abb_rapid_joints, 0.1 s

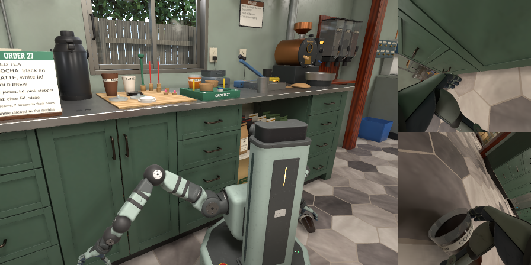R joints 98 49 14 77 52 3 44, 334 -587 55, -11 4 -99, -26 -97 -1, 81, tips 13 -19 98, 18 98 99, 3 99 100, -11 100 96. L joints 170 50 -116 95 -46 0 -13, 29 720 290, 1 0 -100, -35 -94 0, 81, tips 13 22 97, 18 -100 98, 3 -101 99, -11 -101 95. Torso joints 49. Base. Camera -830 489 1131, 92 -23 -30, -24 -97 1
T_ROB_R: MoveAbsJ [97.9,49.5,13.8,76.8,51.9,3.2,44.2], vmax, fine, tool0;
T_ROB_R: g_MoveTo 80.6;
T_ROB_R: Set_thumb [13.0,-18.9,98.2];
T_ROB_R: Set_index [17.5,97.8,99.1];
T_ROB_R: Set_middle [3.3,98.6,99.8];
T_ROB_R: Set_ring [-10.5,100.1,96.2];
T_ROB_L: MoveAbsJ [170.1,49.9,-115.9,94.6,-46.4,0.5,-12.6], vmax, fine, tool0;
T_ROB_L: g_MoveTo 80.6;
T_ROB_L: Set_thumb [12.7,21.6,96.9];
T_ROB_L: Set_index [17.8,-100.0,97.6];
T_ROB_L: Set_middle [3.1,-100.6,98.7];
T_ROB_L: Set_ring [-10.8,-101.1,95.3];
Set_torso [49.4];
Set_base [0.0,0.0,0.0];

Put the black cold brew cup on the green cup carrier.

T_ROB_R: MoveAbsJ [95.6,49.0,14.4,75.6,50.9,3.2,44.8], vmax, fine, tool0;
T_ROB_R: Set_thumb [12.9,-20.7,97.3];
T_ROB_R: Set_index [17.5,99.0,98.0];
T_ROB_R: Set_middle [3.3,99.9,98.8];
T_ROB_R: Set_ring [-10.7,100.1,95.8];
T_ROB_L: Set_thumb [12.5,21.4,97.0];
T_ROB_L: Set_index [17.7,-99.8,97.1];
T_ROB_L: Set_middle [3.2,-100.3,98.6];
T_ROB_L: Set_ring [-10.5,-100.3,95.9];
Set_base [0.1,0.0,0.0];
